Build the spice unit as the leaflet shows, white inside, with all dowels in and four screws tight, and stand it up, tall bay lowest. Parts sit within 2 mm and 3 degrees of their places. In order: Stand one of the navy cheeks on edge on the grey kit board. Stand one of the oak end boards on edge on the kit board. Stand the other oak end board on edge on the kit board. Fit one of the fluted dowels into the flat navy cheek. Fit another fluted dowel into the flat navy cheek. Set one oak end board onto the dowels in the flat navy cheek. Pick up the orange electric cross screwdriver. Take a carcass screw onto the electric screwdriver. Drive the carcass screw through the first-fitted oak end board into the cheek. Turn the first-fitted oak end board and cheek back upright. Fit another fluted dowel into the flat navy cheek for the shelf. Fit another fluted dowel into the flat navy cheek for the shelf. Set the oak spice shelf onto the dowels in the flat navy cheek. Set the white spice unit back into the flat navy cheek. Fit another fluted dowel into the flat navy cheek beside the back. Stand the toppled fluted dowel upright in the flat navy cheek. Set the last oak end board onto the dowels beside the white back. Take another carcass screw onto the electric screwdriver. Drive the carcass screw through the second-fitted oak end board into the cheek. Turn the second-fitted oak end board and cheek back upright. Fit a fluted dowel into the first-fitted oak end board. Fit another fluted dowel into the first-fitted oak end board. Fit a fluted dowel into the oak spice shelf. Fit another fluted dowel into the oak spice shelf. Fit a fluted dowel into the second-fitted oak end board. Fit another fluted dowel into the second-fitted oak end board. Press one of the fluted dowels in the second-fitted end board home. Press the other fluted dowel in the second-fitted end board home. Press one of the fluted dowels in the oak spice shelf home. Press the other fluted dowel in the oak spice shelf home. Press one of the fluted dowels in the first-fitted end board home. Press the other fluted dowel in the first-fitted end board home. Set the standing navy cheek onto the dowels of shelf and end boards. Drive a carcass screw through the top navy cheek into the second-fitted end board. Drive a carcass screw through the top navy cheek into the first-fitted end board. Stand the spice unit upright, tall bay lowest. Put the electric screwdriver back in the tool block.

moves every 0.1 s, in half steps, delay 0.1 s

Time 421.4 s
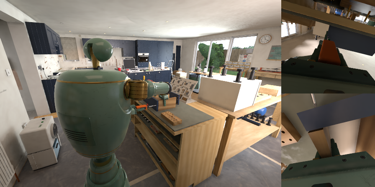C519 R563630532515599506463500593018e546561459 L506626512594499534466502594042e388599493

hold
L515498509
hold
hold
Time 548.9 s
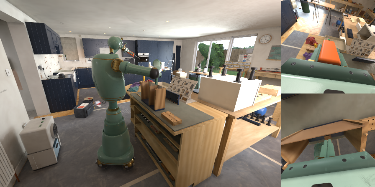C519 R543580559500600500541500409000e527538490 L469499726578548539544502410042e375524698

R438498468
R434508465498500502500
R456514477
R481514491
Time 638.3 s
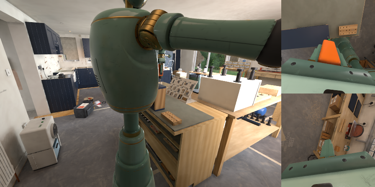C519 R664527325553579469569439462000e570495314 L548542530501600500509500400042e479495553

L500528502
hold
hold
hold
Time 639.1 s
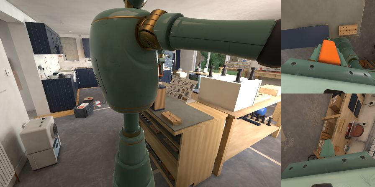C519 R664527325553579469569439462000e570495314 L548542530501600500510500400042e479495553

L500528504
hold
hold
hold
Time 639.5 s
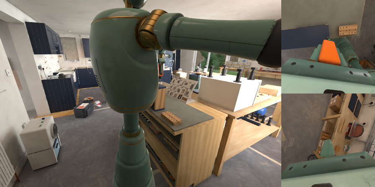C519 R664527325553579469569439462000e570495314 L548542530501600500510500400042e479495553

hold
hold
hold
hold
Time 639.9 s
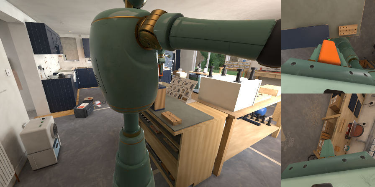C519 R664527325553579469569439462000e570495314 L548543530501600500510500400042e479495553

L500528502
hold
hold
hold
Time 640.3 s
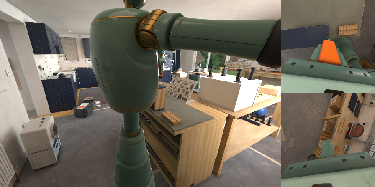C519 R664527325553579469569439462000e570495314 L548543530501600500510500400042e479495552

hold
hold
hold
hold
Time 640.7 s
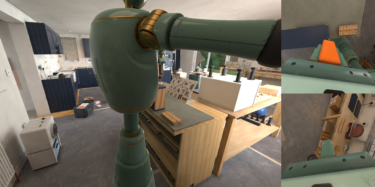C519 R664527325553579469569439462000e570495314 L548543530501600500510500400042e479495552

hold
hold
hold
hold
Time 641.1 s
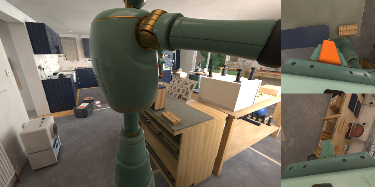C519 R664527325553579469569439462000e570495314 L548543530501600500510500400042e479495552

hold
hold
hold
hold
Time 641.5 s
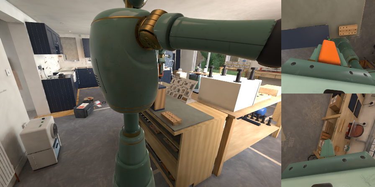C519 R664527325553579469569439462000e570495314 L548543530501600500510500401042e479495552

hold
L500528504
hold
hold
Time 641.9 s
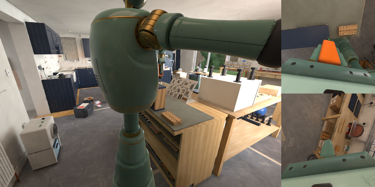C519 R664527325553579469569439462000e570495314 L548543530501600500510500401042e479495552

hold
hold
hold
hold
hold
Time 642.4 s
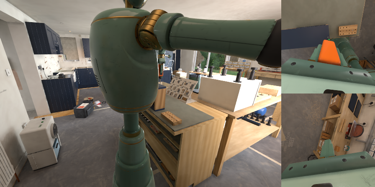C519 R664527325553579469569439462000e570495314 L548543530501600500510499401042e479495552

hold
hold
hold
hold
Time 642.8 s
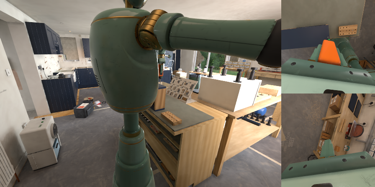C519 R664527325553579469569439462000e570495314 L548543530501600500510500401042e479495552

hold
hold
hold
hold
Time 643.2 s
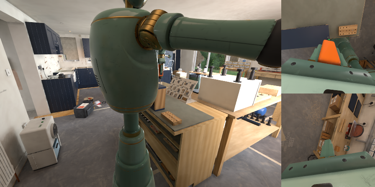C519 R664527325553579469569439462000e570495314 L548543530501600500510499400042e479495552

hold
hold
hold
hold
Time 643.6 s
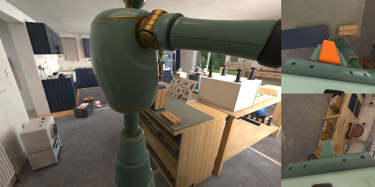C519 R664527325553579469569439462000e570495314 L548543530501600500510499401042e479495552

hold
hold
hold
hold
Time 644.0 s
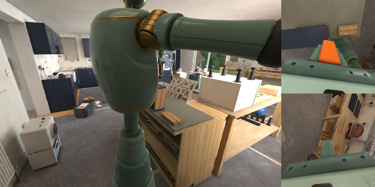C519 R664527325553579469569439462000e570495314 L548543530501600500510500401042e479495552

hold
hold
hold
L500528502
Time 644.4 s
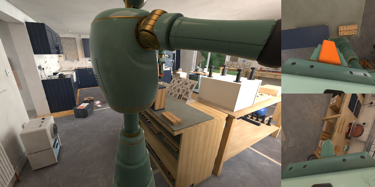C519 R664527325553579469569439462000e570495314 L548543530501600500510499400042e479495552

hold
hold
hold
hold
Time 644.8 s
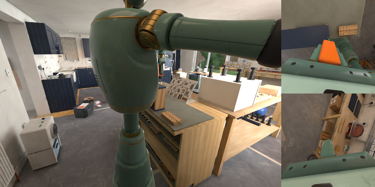C519 R664527325553579469569439462000e570495314 L548543529501600500510500400042e480495552

hold
hold
hold
hold
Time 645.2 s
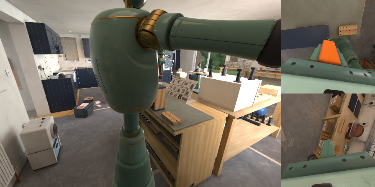C519 R664527325553579469569439462000e570495314 L548543529501600500510500401042e480495552

hold
hold
hold
L500522504
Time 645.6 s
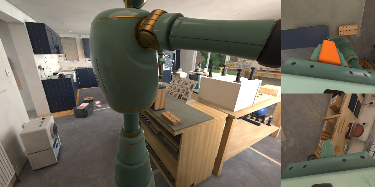C519 R664527325553579469569439462000e570495314 L548543529501600500510500400042e480495552

L500518504
L498506504
L498494502
L500476498
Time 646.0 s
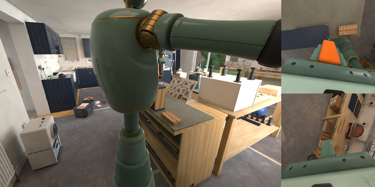C519 R664528326553579469570439462000e570495314 L548543530501600499508499400042e479495553

L503464490
L511466465
L522476441500502500500
L532494422
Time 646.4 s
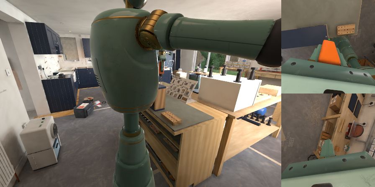C519 R664527326553579469569439462000e570495314 L550536525501600500508500400042e482492552

L537514406500502500500
L539536403
L537550402e571538459
L535562406
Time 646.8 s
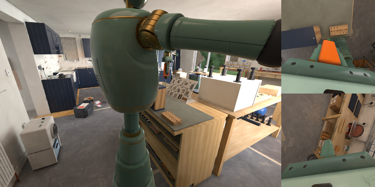C519 R664527326553579469570439462000e570495314 L558540505500600501506501400042e497492547

L535568408
L532574416
L527580428
L520586441
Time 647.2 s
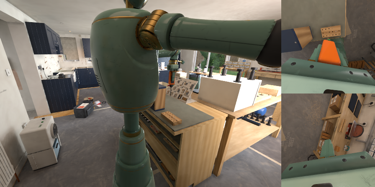C519 R664527326553579469570439462000e570495314 L565555486500600501506501400042e510502536

L516590451
L513592459e507566452
L513592465
L508584472
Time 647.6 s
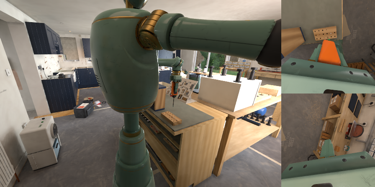C519 R664527326553579469570439462000e570495314 L569574476500600501506501400042e515515525

L505572480
L501550492
L498532498
L498516502
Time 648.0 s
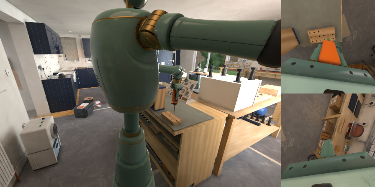C519 R664528326553579469570439462000e570495314 L570587472501600501506501400042e515523518

hold
hold
hold
L502506500500498502500
L504512500
